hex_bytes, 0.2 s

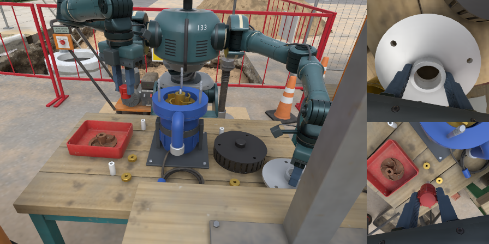R -156 269 599, -1 100 0, 88 1 -48, 30. L 338 482 491, 0 100 0, 54 0 84, 56. Base. Camera 1260, 1 53 85, 100 -3 0

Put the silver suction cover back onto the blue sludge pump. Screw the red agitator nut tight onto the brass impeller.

8FC8BD6597E680252CFDE800800800800800800958800800800
